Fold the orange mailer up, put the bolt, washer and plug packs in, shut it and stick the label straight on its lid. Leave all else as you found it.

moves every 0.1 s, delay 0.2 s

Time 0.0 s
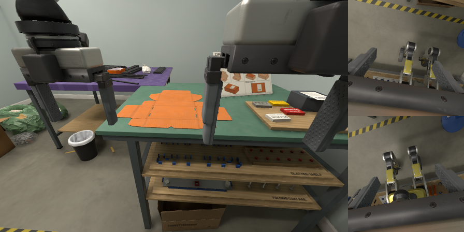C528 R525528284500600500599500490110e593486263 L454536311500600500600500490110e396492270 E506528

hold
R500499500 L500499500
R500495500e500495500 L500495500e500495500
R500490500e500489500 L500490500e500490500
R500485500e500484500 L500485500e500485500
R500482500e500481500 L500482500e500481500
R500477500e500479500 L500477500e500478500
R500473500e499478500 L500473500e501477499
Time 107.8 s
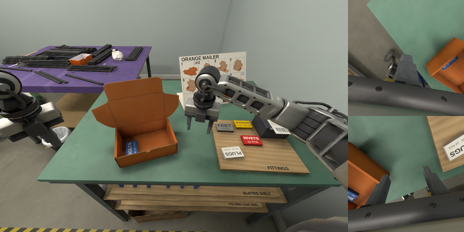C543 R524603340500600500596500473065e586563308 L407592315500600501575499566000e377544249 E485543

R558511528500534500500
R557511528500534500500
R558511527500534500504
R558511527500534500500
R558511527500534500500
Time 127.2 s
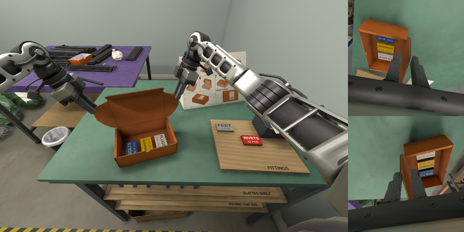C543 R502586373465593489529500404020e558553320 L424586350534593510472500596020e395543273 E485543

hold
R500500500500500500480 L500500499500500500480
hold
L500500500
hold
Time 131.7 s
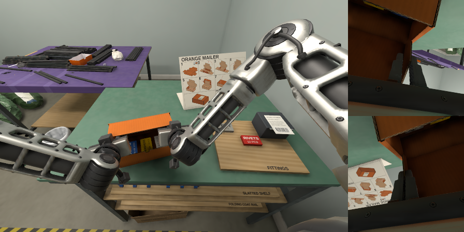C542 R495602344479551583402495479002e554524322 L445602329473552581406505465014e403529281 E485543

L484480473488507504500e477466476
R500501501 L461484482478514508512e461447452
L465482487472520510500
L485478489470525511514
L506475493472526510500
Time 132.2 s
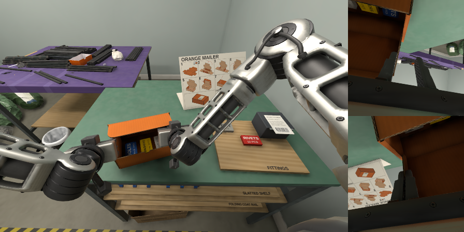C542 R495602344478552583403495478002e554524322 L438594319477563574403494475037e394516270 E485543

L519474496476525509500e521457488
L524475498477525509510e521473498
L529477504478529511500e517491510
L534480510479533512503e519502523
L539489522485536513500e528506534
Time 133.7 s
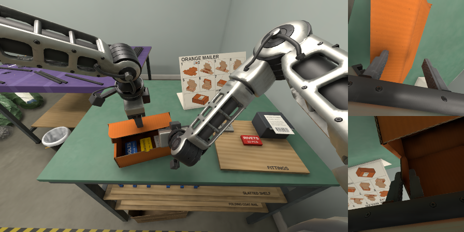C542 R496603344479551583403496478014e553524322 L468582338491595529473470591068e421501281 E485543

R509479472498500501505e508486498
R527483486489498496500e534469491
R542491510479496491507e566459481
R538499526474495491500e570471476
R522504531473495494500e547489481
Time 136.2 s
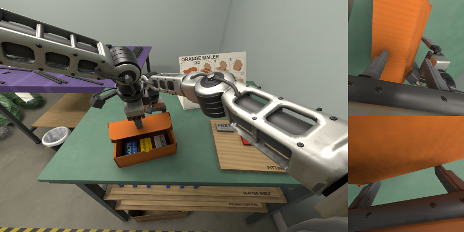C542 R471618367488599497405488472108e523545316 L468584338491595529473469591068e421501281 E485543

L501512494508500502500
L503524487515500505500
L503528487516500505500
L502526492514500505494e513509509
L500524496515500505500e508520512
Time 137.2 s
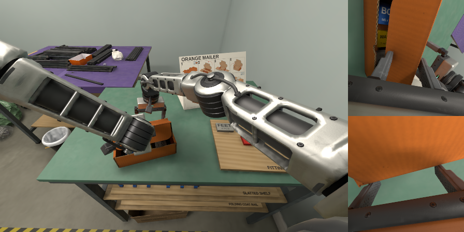C542 R471618367488599497405488472108e523545316 L469600332479571567480430568051e431509288 E485543

L502511497
L502510496500500500500
L501506497
L500503499499500500500
hold
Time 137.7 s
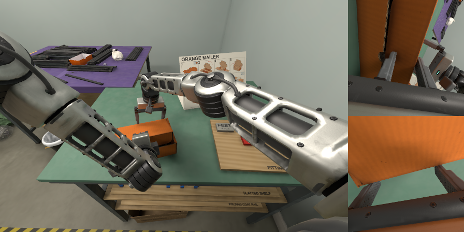C542 R471618367488599497405487472108e523545316 L470606330476554581485416551039e439520292 E485543

hold
L500506495483499496500
L501512490467499491509
L502513490464500489500e460493491
L503514492467500489500e466503493
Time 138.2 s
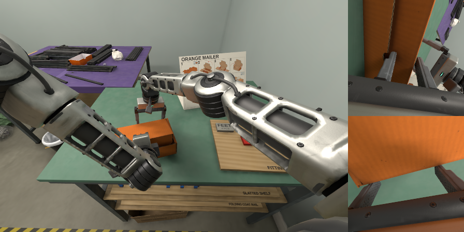C543 R471618367488599497405487472108e523545316 L470608329477562575483422560038e437518291 E485543

L503514494471500491500e478508496
L502512496476500493500e486510498
L502509498484501494500e493510500
L501507499491501496500
L501504500496500498500
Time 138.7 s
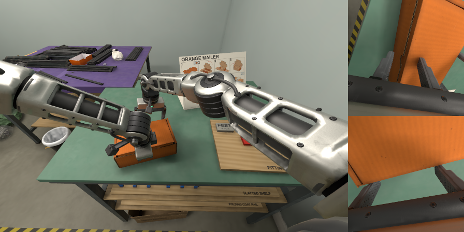C542 R471619367488599497405487472108e523545316 L471614325491595529473470591048e422519288 E485543

L501503500498500500500
hold
hold
R505477505501500494468
R512457509502498489460
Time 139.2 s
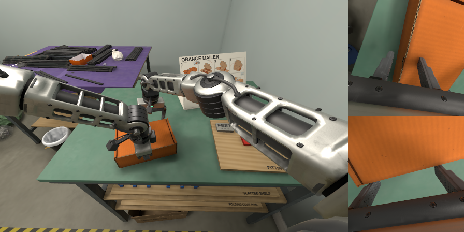C542 R471619367488599497405487472108e523545316 L472616325494598520472479594048e421521289 E485543

R522461505502495490460
R532478497501493493484 L499500500
R543488492500491495477
R551492487498488496500
R556495484497486495487 L500500500
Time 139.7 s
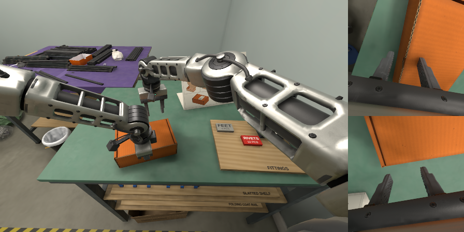C542 R480605368501600499406501466056e529534319 L472617325494598520472479594048e422521289 E485543

R559496483497485494500e552478500
R559496483497486493500 L500490501499500500495
R559497483496486491500 L499473502496500499500
R560498483496486489500 L498464508495500498496
R561499482496486488500e540496491 L496466516494500498500
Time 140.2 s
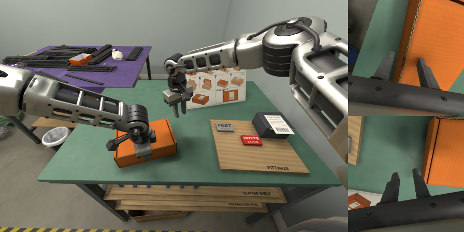C543 R510601360511599498418508444027e558521321 L472615325494598519472480594043e421520288 E485543

R561499483496487488497e540502490 L495473524494500499496
R560498484497487488500e540506488 L493480531495500499500
R560498484498487487500e539505485 L492484536495500498497
R559500483500488487500e538507483 L491485538495500498500
R559500483502489487500e540510479 L491486538495500499497
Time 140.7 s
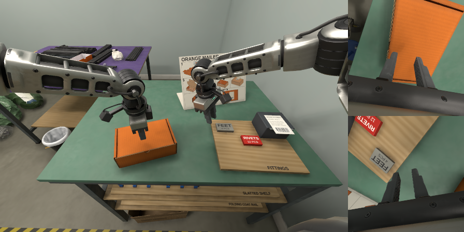C543 R542600351532595497437519424024e579520316 L469599335497600509472490595035e419517287 E485543

R558500484503489487500e539511476 L492486538496500499500
R557500484503489487500e537511473 L494489531497500499500
R557501484503490487500e538515468 L496494516
R558502484504490486500e538518463
R559503484505491486500e536522458
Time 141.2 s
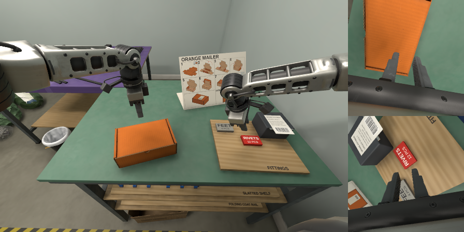C543 R574600342553584510462534414024e601525303 L465592354500600500472500596029e431524291 E485543

R557503485506491487500e533520454
R555504486507492487500e527517451
R548509491509493488500
R535519501512496491500
R521521507512497494500
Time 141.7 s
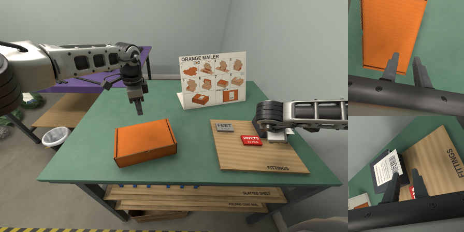C542 R604602333569567527486549414024e620535280 L465591355500600500472500596029e431524292 E485543

R508512506
R501503502
hold
R500500500
R501502510
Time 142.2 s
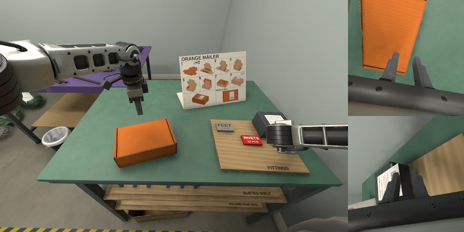C543 R615608334573556539496561421024e621537276 L465591355500600501472499596029e431524292 E485543

R502506529e489502520
R501503536e488504523
R500491525
R500484510
R501489503501500500500
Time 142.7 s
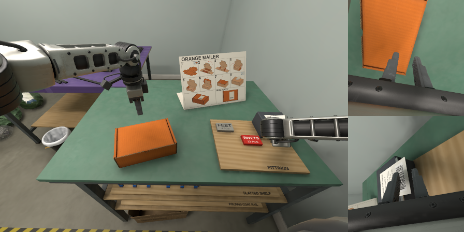C543 R616610344573556539496561421024e618537282 L465591355500600501472499596029e431524291 E485543

R500497501
L500500501
hold
R500500500500500500476
hold
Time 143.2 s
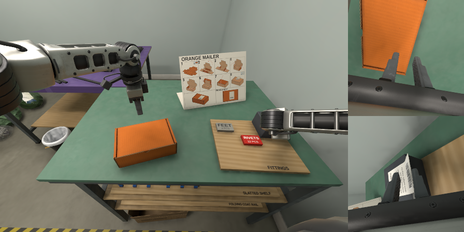C543 R616605347573556539495562421024e619537282 L465591355500600501472499596029e432524291 E485543

hold
R500501499
hold
hold
R500495500
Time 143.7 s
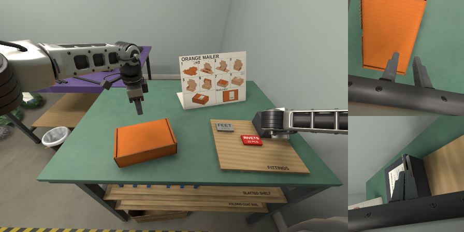C543 R616605347573555540496562422000e619537282 L465591355500600501472499596029e432524292 E485543

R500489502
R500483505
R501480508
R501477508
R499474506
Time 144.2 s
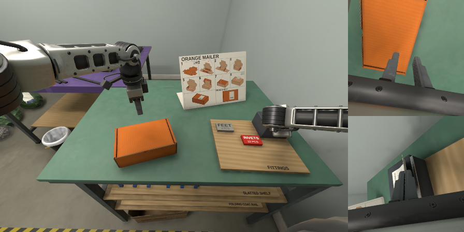C542 R616601348573556539496561421000e619536281 L465591355500600501472499596029e432524292 E485543

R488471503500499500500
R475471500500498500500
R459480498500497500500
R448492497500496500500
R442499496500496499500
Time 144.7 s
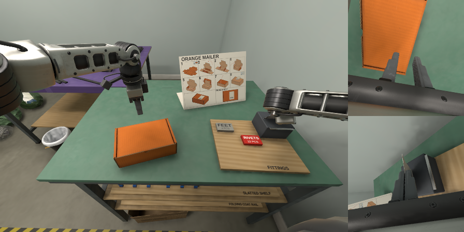C542 R610587350572556541497561421000e620535280 L465591355500600501472499596029e432524292 E485543

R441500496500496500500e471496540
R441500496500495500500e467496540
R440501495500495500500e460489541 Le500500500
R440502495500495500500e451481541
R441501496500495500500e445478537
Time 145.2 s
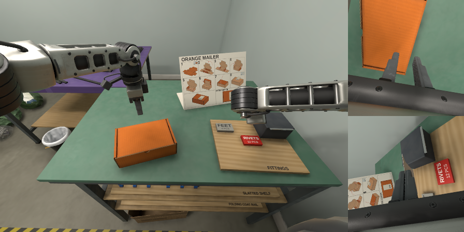C542 R580585348569556546503562421000e607533299 L465591355500600501472499596029e432524292 E485543

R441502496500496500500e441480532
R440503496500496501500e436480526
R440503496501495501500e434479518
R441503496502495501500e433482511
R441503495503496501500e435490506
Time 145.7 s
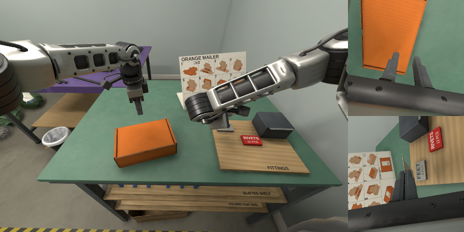C543 R548586346565555552510562422000e576523317 L465591355500600501472499596029e432524292 E485543

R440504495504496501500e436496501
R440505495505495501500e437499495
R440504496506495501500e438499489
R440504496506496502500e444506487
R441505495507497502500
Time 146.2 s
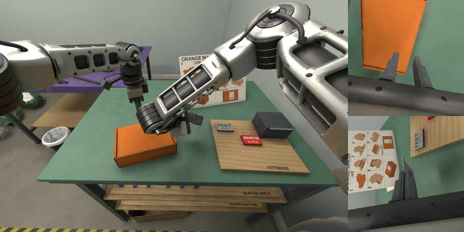C543 R516588343560552561515567427000e541518320 L465591355500600501472499596029e432524292 E485543

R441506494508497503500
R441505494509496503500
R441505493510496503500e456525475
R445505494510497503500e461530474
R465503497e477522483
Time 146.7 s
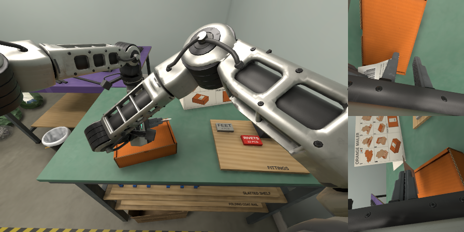C543 R484591341554545571516577438000e513525310 L465591355500600501472499596029e432524292 E485543

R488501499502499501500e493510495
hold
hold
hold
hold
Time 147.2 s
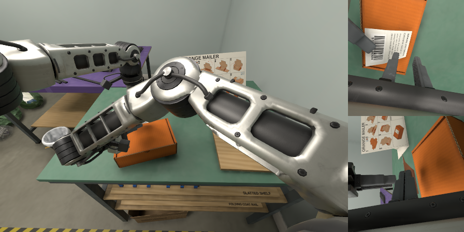C543 R469592339551540576515583446000e502534303 L465591355500600501472499596029e432524292 E485543

R501509499e500511500
R501519496500501499500e500523499
R501524493e501527498
R501523491e501522497 L500503499
R503522490e500519497 L501517494
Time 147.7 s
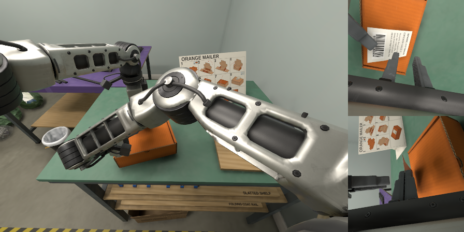C543 R469597338552539576516583446000e503538303 L465591355500600501472499596029e432524292 E485543

R503521490e501518497 L503533488
R502518493e501517497 L503540486499500500500
R501514496e501514497 L503539486
R501509498e501510498 L503532489
R500506500e500507498 L502524493
